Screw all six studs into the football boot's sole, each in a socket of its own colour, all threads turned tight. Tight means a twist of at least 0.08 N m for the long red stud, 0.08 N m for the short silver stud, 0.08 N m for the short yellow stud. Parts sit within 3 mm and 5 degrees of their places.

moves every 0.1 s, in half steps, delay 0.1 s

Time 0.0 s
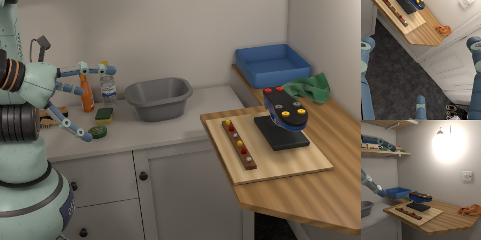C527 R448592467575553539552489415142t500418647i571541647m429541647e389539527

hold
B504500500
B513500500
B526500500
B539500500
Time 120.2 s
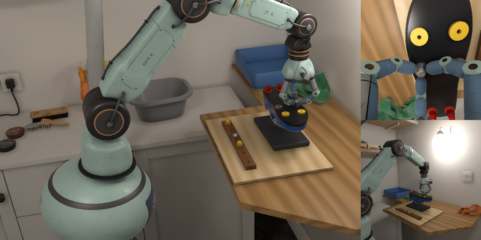C527 R579655574500600500409500542017t500484633i514508632m486508632e501563549

R500500500500492500500t500505500i496498500m504497500
Rt500499500i499499501m499500500
Rt500502497i497498497m504498497
Rt500503497i496497496m505497496
hold
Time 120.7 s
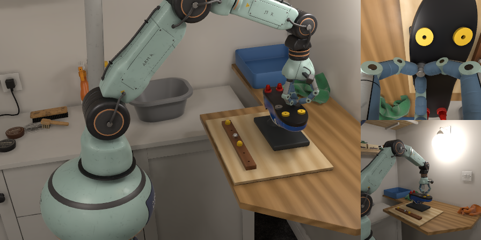C527 R579655574500600500407500536011t500487632i512507632m488507632e501563549

Ri496498498
R500502500500524500500
R500502500500564500500
R500502500500592500500
R500502500500602500500
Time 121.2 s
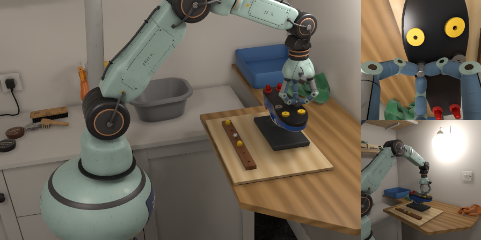C527 R579655574500600500417500556011t500487632i512507632m488507632e501563549

R500502500500602500500
R500504500501602498500
R500504500501602498500
R500504500502604501500
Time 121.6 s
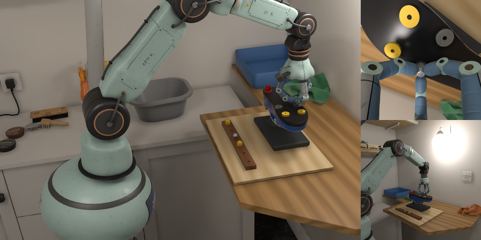C527 R579655574500600500480500598011t500487632i512507632m488507632e501563549

R500504500502604501500
R500504500500602500500
R500504500500602500500
R500504500500602500500
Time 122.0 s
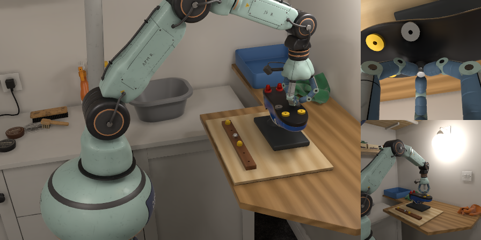C527 R579655574500600500563500578011t500487632i512507632m488507632e501563549

R501504498500602500500
R501504498500604500500
R501504498500602500500
R501504498501604498500
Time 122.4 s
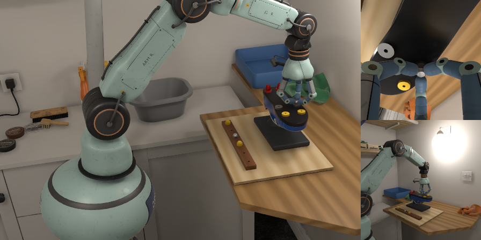C527 R579655574500600500599500511011t500487632i512507632m488507632e501563550

R501504498501604498500
R501504498502602501500
R501504498502586501500
R499504497500558500500
